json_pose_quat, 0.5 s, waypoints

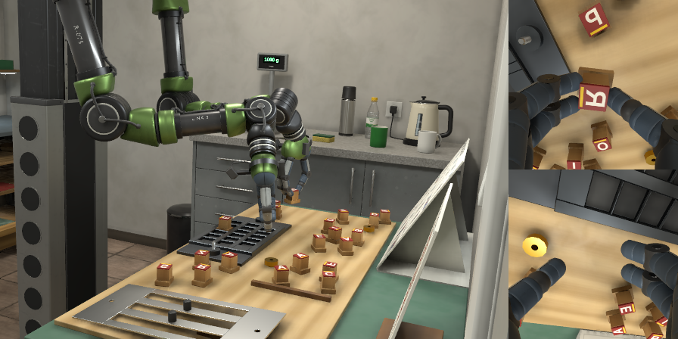R 520 -61 91, 10 9 -99, -38 92 4, 48, tips 0 -33 145, 12 32 147, -12 32 147. L 487 205 104, -1 -3 -100, 45 89 -3, 19, tips 0 19 145, 12 -17 147, -12 -17 147. Base. Camera 937 -1173 442, -37 91 -19, 92 39 5
{"right": {"position": [0.520, -0.061, 0.091], "rotation": [0.058, -0.192, 0.979, 0.032], "gripper": 0.048, "thumb": [0.000, -0.033, 0.145], "index": [0.012, 0.032, 0.147], "middle": [-0.012, 0.032, 0.147]}, "left": {"position": [0.487, 0.205, 0.104], "rotation": [0.003, -0.232, -0.973, 0.017], "gripper": 0.019, "thumb": [0.000, 0.019, 0.145], "index": [0.012, -0.017, 0.147], "middle": [-0.012, -0.017, 0.147]}, "base": [0.000, 0.000, 0.000]}

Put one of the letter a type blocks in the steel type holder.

{"right": {"position": [0.620, -0.120, 0.082], "rotation": [0.104, 0.210, 0.972, -0.009]}, "left": {"position": [0.391, 0.071, 0.102], "rotation": [0.012, -0.654, -0.757, 0.013], "gripper": 0.004, "thumb": [0.000, 0.006, 0.140], "index": [0.012, -0.007, 0.143], "middle": [-0.012, -0.007, 0.143]}}
